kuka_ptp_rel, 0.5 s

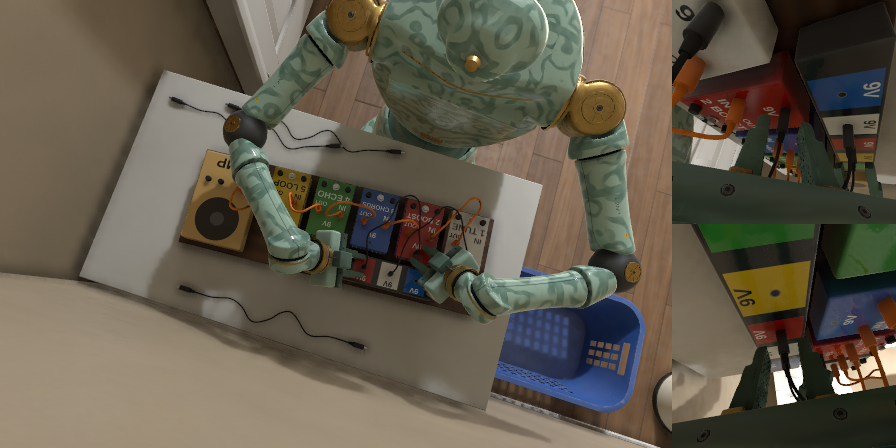R joints 83 30 -59 89 133 -101 -20, 542 -50 895, -19 62 -76, -96 -28 1, 28. L joints 85 39 -66 105 137 -99 -21, 471 72 893, -26 -53 -81, 91 -42 -1, 28. Torso joints 195. Base. Camera 647 -58 1944, -16 -7 -98, -39 92 0

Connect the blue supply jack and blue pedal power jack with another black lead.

R: PTP_REL {A1 22.28, A2 -1.93, A3 -6.64, A4 -6.54, A5 16.35, A6 -16.42, A7 13.35}
R: GRIP(58.2)
L: PTP_REL {A1 22.70, A2 -3.79, A3 -4.09, A4 -7.23, A5 17.18, A6 -14.97, A7 12.27}
L: GRIP(57.9)
